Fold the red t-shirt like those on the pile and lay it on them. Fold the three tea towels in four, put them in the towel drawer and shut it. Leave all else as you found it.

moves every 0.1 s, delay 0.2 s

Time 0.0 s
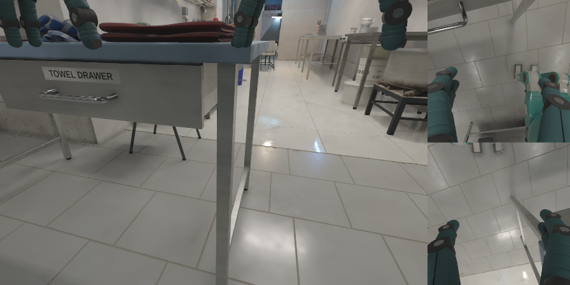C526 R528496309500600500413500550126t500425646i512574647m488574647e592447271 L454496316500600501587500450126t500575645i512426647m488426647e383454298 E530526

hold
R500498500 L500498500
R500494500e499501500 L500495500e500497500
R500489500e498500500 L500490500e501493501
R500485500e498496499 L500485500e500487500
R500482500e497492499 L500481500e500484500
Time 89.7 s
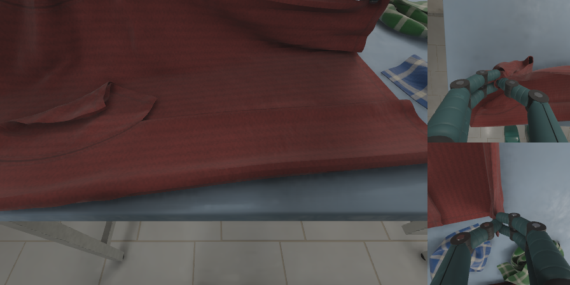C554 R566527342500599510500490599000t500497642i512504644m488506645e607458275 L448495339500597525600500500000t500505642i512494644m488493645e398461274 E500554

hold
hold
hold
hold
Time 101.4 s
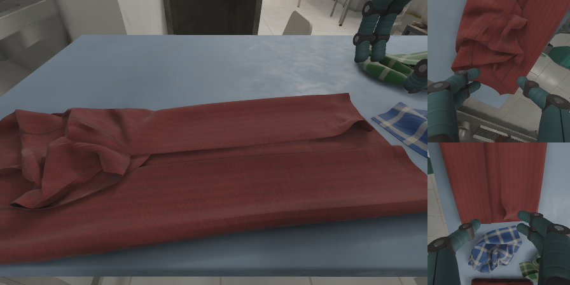C544 R557523309501600500490500599059t500461645i512538647m488537647e616454265 L440518291500600500545500411059t500539645i512463646m488462647e379474251 E500545

B497473500
B497470500
B497467500
B497465500
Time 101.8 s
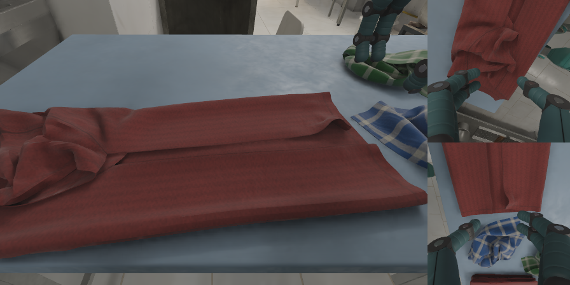C544 R557523309501600500490500599059t500461645i512538647m488537647e616454265 L439518291500600501545500411059t500539645i512463646m488462647e378474251 E500545

B496464500
B496464500
B496464500
B497465500
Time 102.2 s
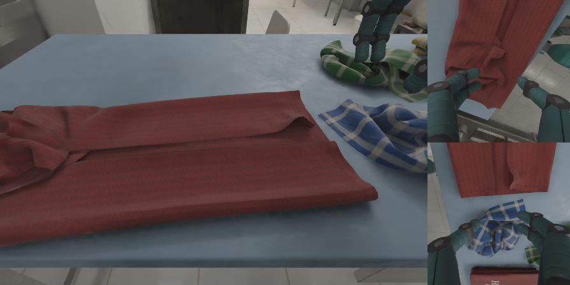C544 R557523309500600500490500599059t500461645i512538647m488537647e616454265 L439518291500600500545501411059t500539645i512463646m488462647e378474251 E500545

B497467500
B497469500
B497472500
B497476501
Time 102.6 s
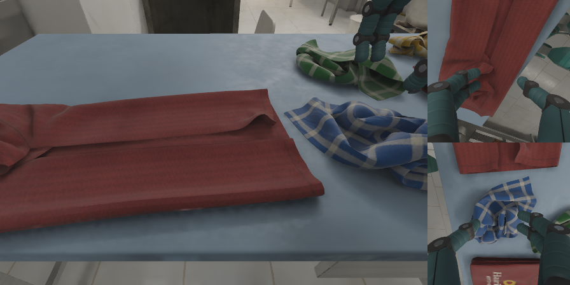C544 R557523309500600500490500599059t500461645i512538647m488537647e616454265 L439518291500600501545501411059t500539645i512463646m488462647e378474251 E500545

B498479501
B499483500
B499489499
B499494500
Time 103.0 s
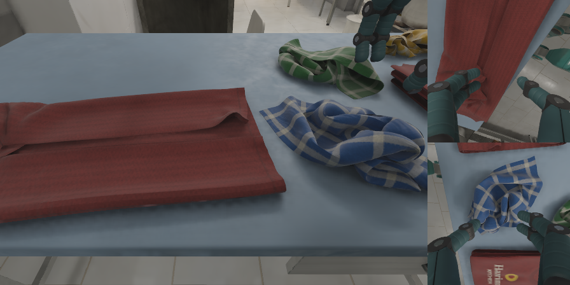C544 R557523309500600500490500599059t500461645i512538647m488537647e616454265 L439518291500600501545501411059t500539645i512463646m488462647e378474251 E500545

hold
hold
hold
hold
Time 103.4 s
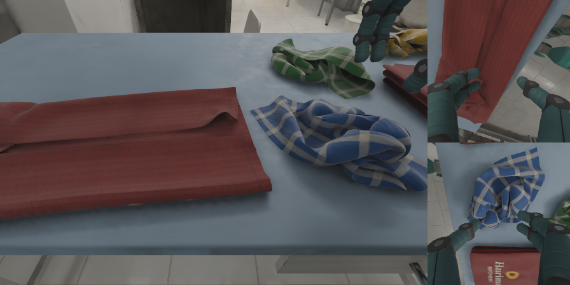C544 R557523309500600500490500599059t500461645i512538647m488537647e616454265 L439518291500600501545501411059t500539645i512463646m488462647e378474251 E500545

hold
hold
hold
R493500497500493500500 L511501507500494500500e508501511
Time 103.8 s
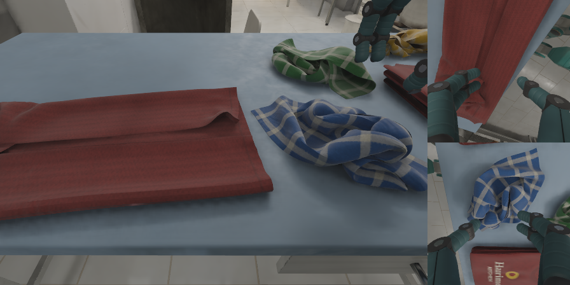C544 R557523309500600500490500599059t500461645i512538647m488537647e616454265 L439518291500600501545501411059t500539645i512463646m488462647e378474251 E500545

R487502494500485500500i500499500 L522504514500489500500t500499500i500501500m500501500e516498521
R485504493500482500500 L526506517500487500500e521500524
R484504493500483500500t500501500m500499500 L526506517500487500500
R484504493500483500500 L526506517500487500500
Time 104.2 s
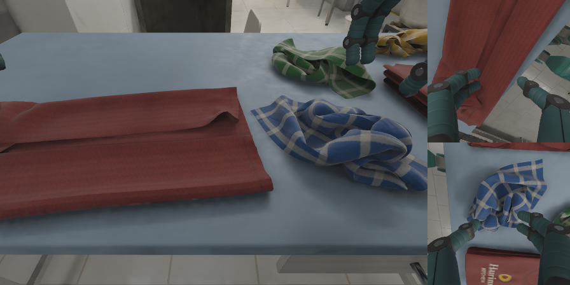C544 R553524307500600500476500597059t500461645i512538647m488537647e615454266 L446519295500600500554500416059t500539645i512463646m488463647e382474256 E500545

R484504493500482500500 L525506517501487500500
R485504493500483500500t500501500i500499500 L525506516501487500500t500499500m500501500
R485504493500483500500 L526506516500487500500
R485504493500482500500t500504499i500497499m500497499 L526506517500487500500t500496500i500503500m500503500
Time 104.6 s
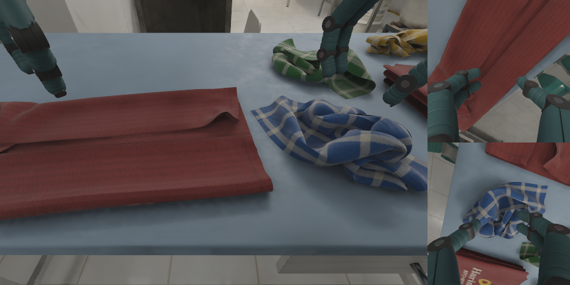C544 R546526304501600501451500587058t500462646i512537647m488537647e611456269 L457522303500600500570500429058t500538646i512463647m488463647e392477265 E500545

R484504493500483501500t500501500i500499500m500499500 L525507516501487500500t500499500i500501500m500501500
R484504493500483501500t500504500i500497500m500497500 L525506516501487500500t500496500i500503500m500503500
R484504493500483500500t500501500i500499500m500499500 L525506516500488500500t500500499i500501500m500501500
R485504493500483500500t500499500 L525506517500488500500t500501500
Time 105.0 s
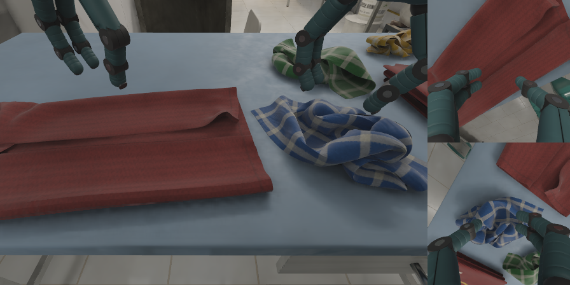C544 R539528301500600501430499571054t500464645i512535646m488535646e608457271 L468525310500600500583500444054t500536646i512465647m488465647e404480272 E500545

R485504493500483500500t500499500 L526506517501487500500t500501500
R485504493500483500500 L526506516501487500500
R484504493500483500500t500501500i500499500 L525506516501487500500t500499500i500501500m500501500
R484504493500483500500e488500507 L525506517501487500500
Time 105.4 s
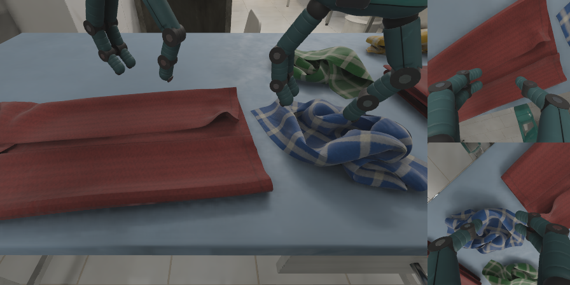C544 R533529298500600501413500550052t500465645i512534646m488534646e603459274 L480528318500600500592500462053t500536645i512465647m488466647e416481277 E500545

R485504493500482500500 L526506517500487500500
R485504493500482500500m500499500 L526506516500487500500
R485504493500483500500 L525506516501487500500
R484504493500483500500t500504500i500497500m500497500 L525506516501487499500t500496500i500503500m500503500
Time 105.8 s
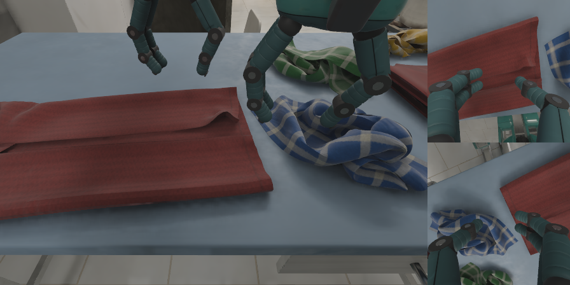C544 R525531294500600501402500522051t500465645i512534646m488534646e596460278 L492530326499600500599501483052t500535645i512466647m488466647e433482282 E500545

R485505493500484500500t500501500i500499500m500499500 L524507516501488499500t500499500i500501500m500501500
R489508496500489500500 L518509512501491500500
R493512499500494500500i500501500 L512512508501495500500
R494514500500497501500t500499500 L509514506500497500500
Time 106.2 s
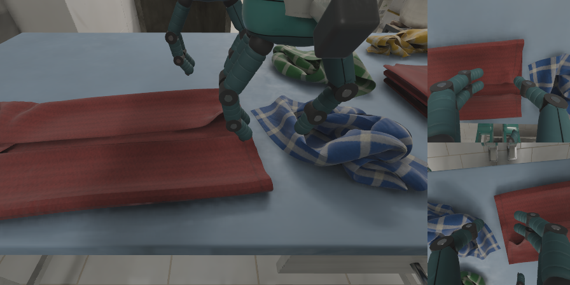C544 R519533292500600501400500501048t500467645i512532646m488533646e592462280 L501533332500600500600500500049t500533645i512467647m488468647e444481283 E500545

R494514500500497501500 L508514505500497500500
R494514500500497500500 L508514505501497500500
R494514500500497500500 L509514506501497500500
R494514499500497500500 L509514506500497500500
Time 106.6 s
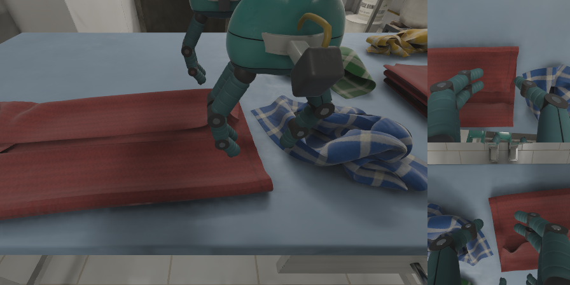C544 R516539292500600501400500495049t500466645i512533646m488533646e589466281 L505539334500600500600500505050t500534645i512467647m488467647e452482282 E500545

R495513500500497500500 L508512505500497500500
R497508500 L505508503
hold
hold
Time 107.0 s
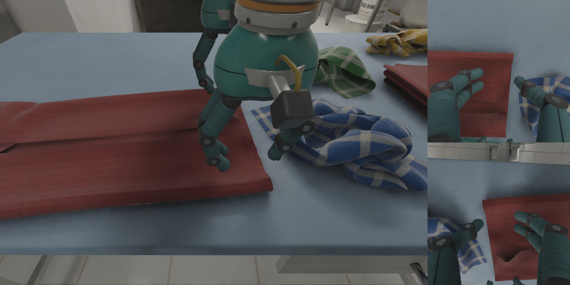C544 R514545292500600500400500490050t500466645i512533646m488533646e586470281 L509545337500600500600500510050t500534645i512467647m488467647e461482280 E500545

R500500500
hold
hold
R500499500
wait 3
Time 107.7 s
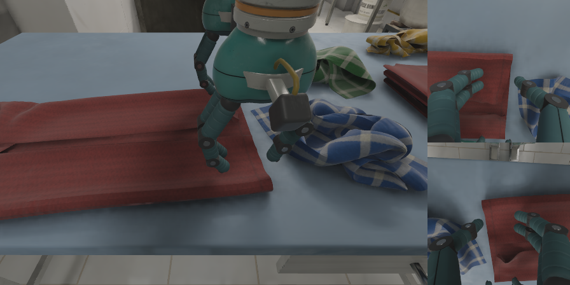C544 R514545292500600500400500490050t500466645i512533646m488533646e586470281 L509545337500600500600500510050t500534645i512467647m488467647e460482280 E500545

R500504499 L500504501
R501508498 L500508501
R502510497 L500510501
R502509497 L500510502
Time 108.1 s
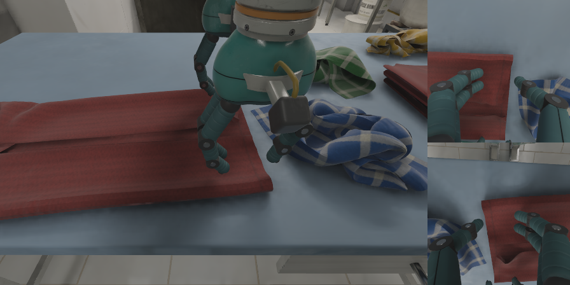C544 R514546292500600500400500490050t500466645i512533646m488533646e586470281 L509546337500600500600500510050t500534645i512467647m488467647e461482280 E500545

R501509497 L500510502
R501509498 L500509501
R501508499 L499507500
R500506499 L500505500
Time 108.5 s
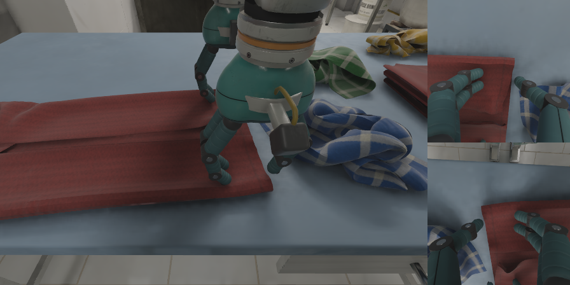C544 R515551290500600500400500490050t500466645i512533646m488533646e586473281 L509551338500600500600500510050t500534645i512467647m488467647e464484279 E500545

R500505500 L501504500
R500504500 L500505500
hold
R500502500
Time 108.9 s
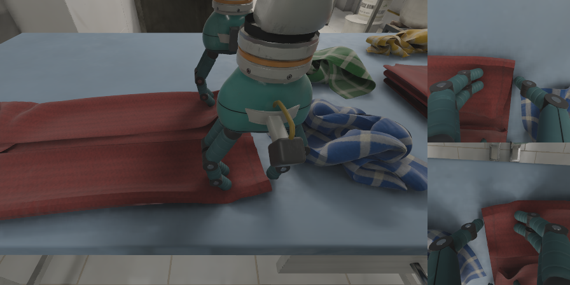C544 R515553290500600500400500490049t500466645i512533646m488532646e586474281 L509553338500600500600500510050t500534645i512467646m488467646e465484279 E500545

hold
Rt500506499i500496500m500496500 Lt500495499i500503500m500503500
Rt500513498i500491499m500491499 Lt500498500i500502500m500502500
Rt500519495i500485497m500486497 Lt500493499i500505500m500505500
Rt500514497i500488498m500488498 Lt500489498i500510499m500509499
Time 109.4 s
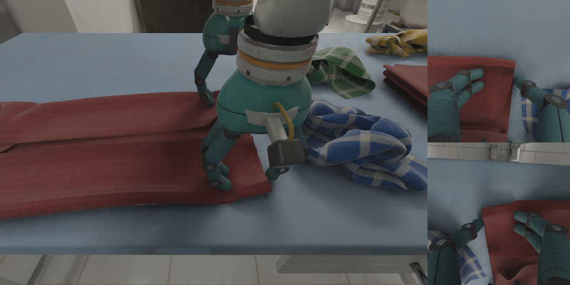C544 R515553290499600500400499490047t500467645i512532646m488531646e586475281 L509553338499600500600501510048t500533645i512468646m488468646e465484279 E500545

Rt500506499m500493499 Lt500488498i500510499m500510499
Rt500500501i500498501m500497501 Lt500490498i500510499m500510499
Rt500496502i500501501m500501501 Lt500495499
Rt500491503i500506502m500506502 Lt500499500
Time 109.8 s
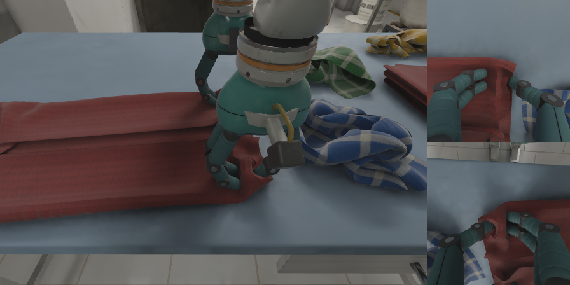C544 R515554290500600500400500490018t500484642i512519644m488519644e586475281 L509553338499600500600501510030t500523644i512475645m488475645e465484279 E500545

Rt500489503i500508502m500509502 Lt500501501i500501501m500501501
Rt500491502i500509502m500509502 Lt500502501
Ri500508502m500508502 Lt500503501i500499501m500499501
Ri500507501m500507501 Lt500502501i500499501m500499501
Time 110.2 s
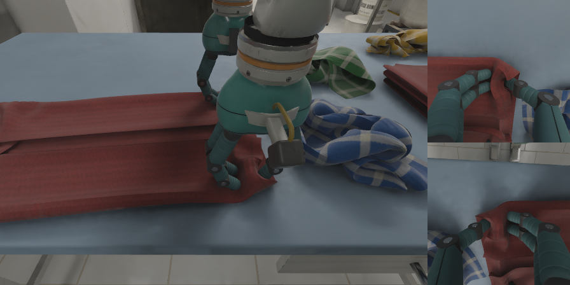C544 R515553290500600500400500490029t500476645i512522645m488522645e586475281 L509553338499600500600501510021t500519643i512480645m488480645e465484279 E500545

Ri500506501m500507501 Lt500502501
Rt500501500i500502501m500502501
Rt500506499i500495500m500495500 Lt500502501i500498501m500498501
Rt500513496i500490498m500490498 Lt500503501i500496501m500496501
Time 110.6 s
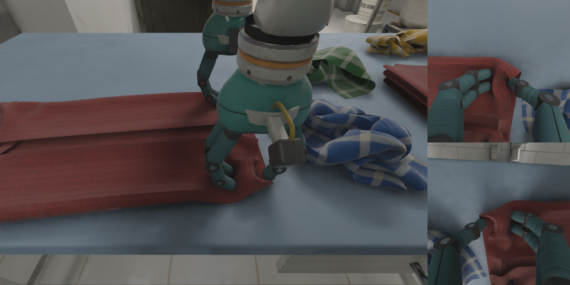C544 R515553290500600500400500490039t500471646i512528646m488528646e586475281 L509553338499600500600501510024t500521644i512480645m488480645e465484279 E500545

Rt500517494i500486496m500486496 Lt500504500i500495501m500495501
Rt500496501i500501501m500502501 Lt500504500m500495501
Ri500507502m500507502 Li500494502m500494502
Rt500488504i500509503m500510503 Lm500494502
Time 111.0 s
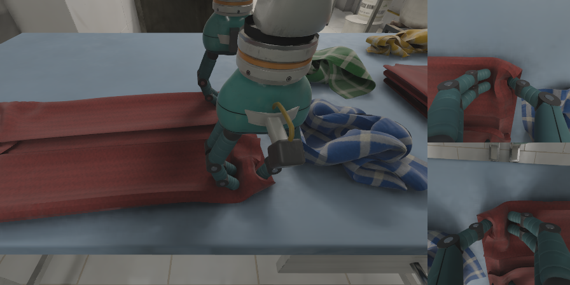C544 R515553290500600500400500490019t500483642i512520645m488519645e586475281 L509553338500600500600500510028t500524645i512479645m488479645e465484279 E500545

Rt500495501i500508502m500508502 Li500494502m500494502
Rt500499500i500506502m500506502 Lm500494502
Rm500505502 Li500494502m500494502
R500500501i500504501 L500500501500500500500
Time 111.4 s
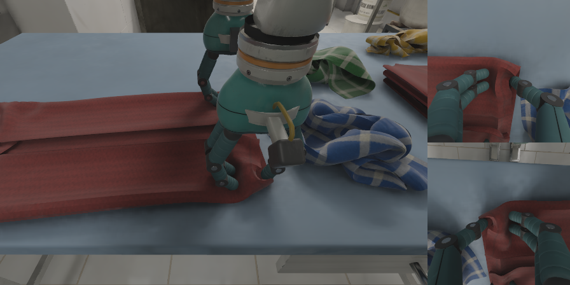C544 R515553290500600501400500490034t500473646i512525646m488525646e586475281 L509553338500600500600500510033t500527645i512476646m488476646e465484279 E500545

Ri500504501m500504501
Lm500496501
Rm500502500
Ri500501500 L498502500i500498500
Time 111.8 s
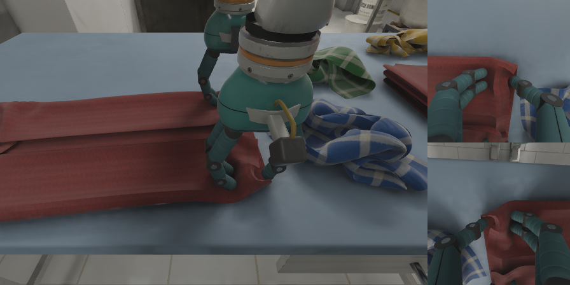C544 R515553290500600500400500490037t500473645i512528647m488527647e586474281 L509552338499600500600501510037t500527645i512473647m488473647e465484279 E500545

Rm500501500 Li500499499m500499500
Ri500499500
Rm500499500 Li500501500
Rt500502500i500496500m500497500 Lt500498500i500503500m500503500
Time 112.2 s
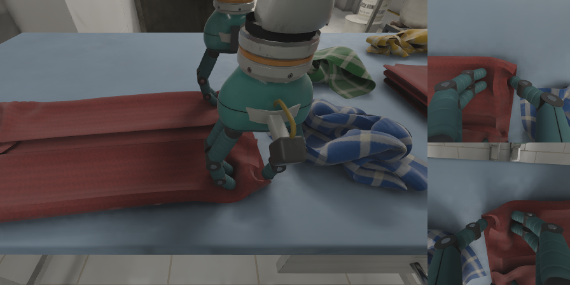C544 R515553290500600500400500490037t500473645i512528647m488528647e586474281 L509552338499600501600501509037t500527645i512472647m488473647e465484279 E500545

Rt500508498i500493498m500493498 Lt500495499i500504499m500505499
Rt500516495i500487496m500487496 Lt500498501i500503500m500503500
Rt500518493i500485495m500485495 L500501500t500495499i500505499m500505499
Rt500494502i500503501m500503501 Lt500490497i500509498m500509498
Lt500489497i500510498m500510498
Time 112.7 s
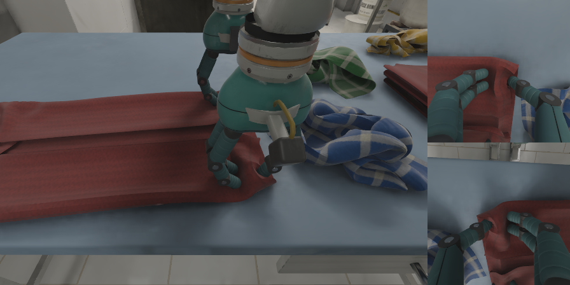C544 R515553290500600500400500490017t500484642i512518645m488518644e586474281 L509552338499600501600501510031t500524645i512475646m488476646e465484279 E500545

Rt500486505m500509503 Lt500494499i500505499m500506499
Rt500495502 Lt500499500i500502500
Ri500503501m500503501 Lt500502501i500500501m500500501
R500500500 L500500500t500503502i500499501m500499501
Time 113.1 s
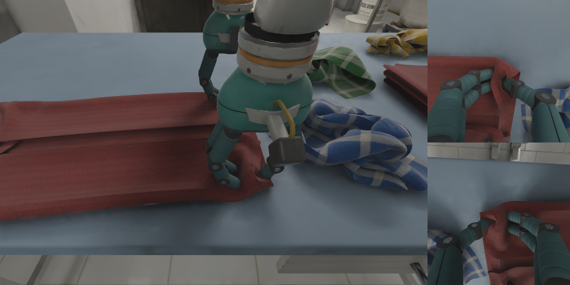C544 R515553290500600500400500490030t500475646i512522646m488522646e586474281 L509552338500600501600500510013t500514643i512483645m488484645e464484279 E500545

Rm500502501
Lt500502501
hold
Rt500502499m500500501
Rt500506499i500495500m500495500 L500501500t500494498i500504499m500504499
R500502499t500506500m500494500 L500502500t500486495i500511497m500511497
R500503499i500495500m500493499 L500503500t500478490i500517494m500517494
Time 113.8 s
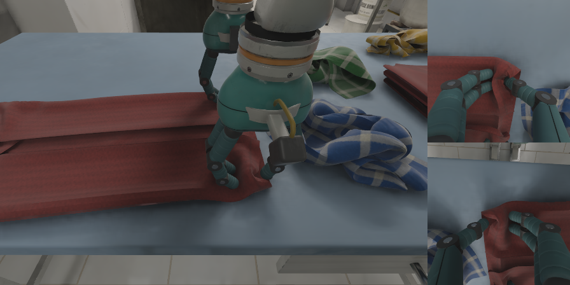C544 R515553290500600500400500490031t500475646i512524647m488524647e586474281 L509552338500600501600500510018t500518645i512482646m488483646e464484279 E500545

Rt500504500i500495500m500494499 Lt500481491i500516494m500516494
Rt500505500i500495500m500494500 Lt500484491i500515494m500514494
Rt500505500i500495500 Lm500514494
Rt500505500i500496500m500496500 Lt500484491
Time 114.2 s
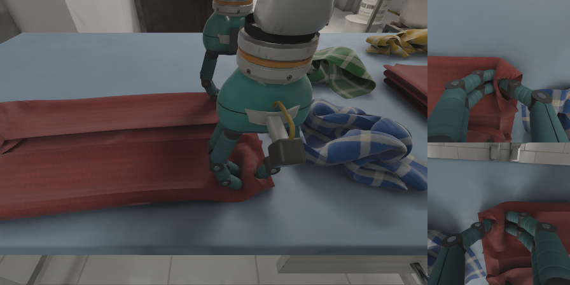C544 R515553290500600501400500490019t500482646i512518646m488517646e586475281 L509553338500600501600500510002t500508642i512489644m488490644e465484279 E500545

Rt500505500i500496500m500495500
Rt500506500i500495500m500495500
Rt500506500m500495500
Rt500506499i500495500m500494500 Lt500483491
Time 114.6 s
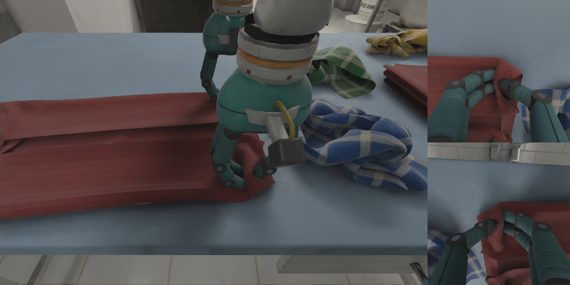C544 R515553290500600500400500490009t500487646i512513646m488513647e586475281 L509553338500600501600500510001t500508642i512489644m488491644e465484279 E500545

R501502500t500502499i500494500m500494500
Rm500498499 Li500515494
Ri500493499 Lm500514494
Ri500492499
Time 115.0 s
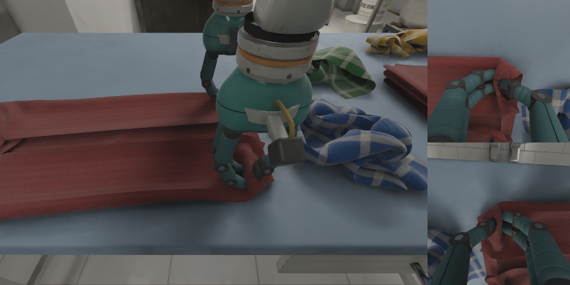C544 R515553290500600501400500490005t500488647i512511648m488510648e586474281 L509553338500600501600500510001t500508642i512489644m488490644e465484279 E500545

Rt500505498i500496498m500496499
Rt500515493i500489495m500488496
Rt500524488i500483491m500482492
Rt500528484i500479489m500479489
Rt500527485
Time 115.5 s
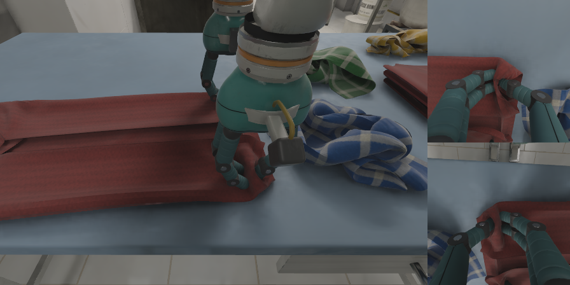C544 R515553290500600500400500490004t500488646i512508647m488510647e586475281 L509553338499600500600500510001t500508642i512489645m488491644e465484279 E500545

Rm500480490
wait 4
L500500500
R500497500 L499496500
R498491500 L498490500
R497487500 L497486500m500514494
R496486500 L496485500i500516493
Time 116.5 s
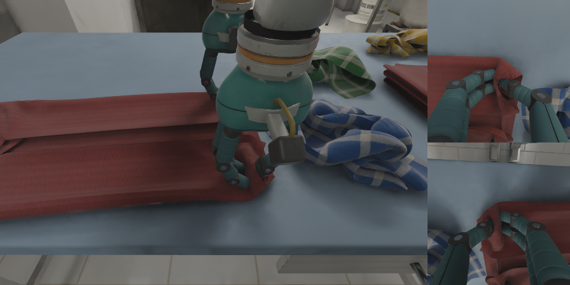C544 R515551290500600500400500490002t500489646i512508647m488509647e586473281 L509551338500600501600500510001t500508642i512489645m488491644e463484279 E500545

R497486500 L496486499m500514494
R497486499 L496487499
R497486499 L497487500
R496486500 L497486500
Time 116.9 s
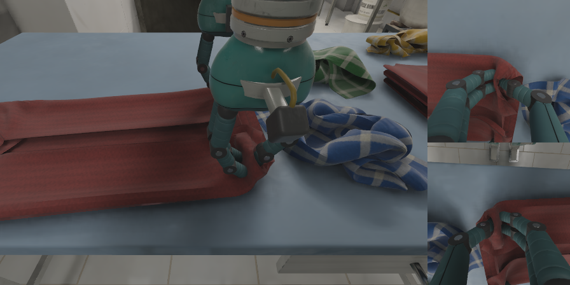C544 R513545290500600500400500490002t500489646i512508647m488509647e585470282 L507544338500600501600500510001t500508642i512489645m488491645e458483281 E500545

R494483500500500499500 L494483499500500499500t500482491
R491480499500500498500 L490480499500500498500
R489478499500500497500 L488478499499500497500
R489477499500500497500 L489477499499500497500m500515493
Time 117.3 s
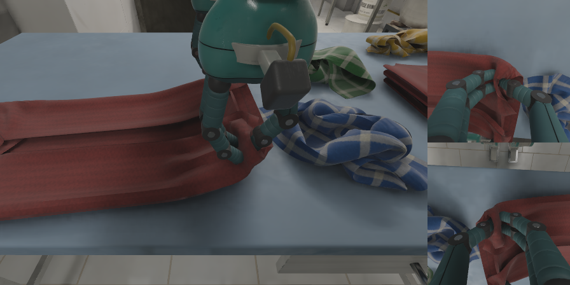C544 R511538290501600501400501490002t500489646i512508647m488509647e584467282 L505538337501600501600499510001t500508643i512489645m488491645e455481282 E500545

R489477499499500497500 L489477499500500498500t500482490
R489477499499500497500 L490476499500500498500i500517493
R489476499500500497500 L489476499499500497500e484490503
R489476499500500498500 L489477499499500497500e484490502
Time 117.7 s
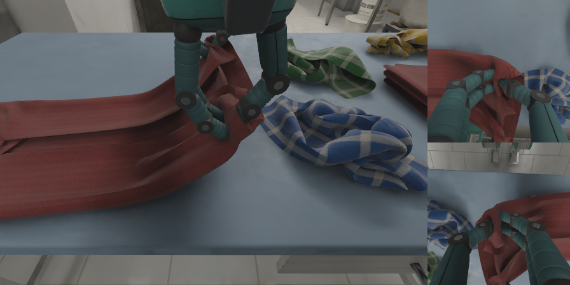C544 R506528289505600500401505490002t500489646i512508647m488509647e578462284 L500527337504600501599496510001t500508643i512489645m488491645e447479283 E500545

R490477499500500498500 L489478499500500497500e485491501
R490478499500500497500 L489478500500500497500e487492501
R492485500 L492484500
R497495500
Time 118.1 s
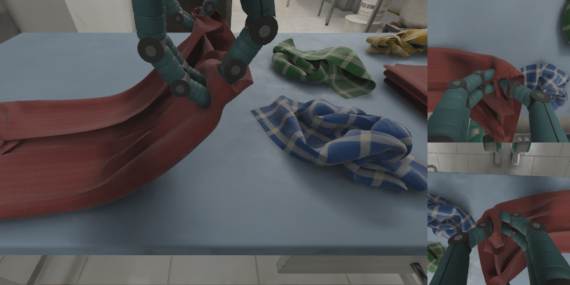C544 R501517289509600500401509490002t500489646i512508647m488509647e572455285 L495517337509600501599491510001t500508643i512489645m488491645e440475284 E500545

L501500500
hold
hold
hold
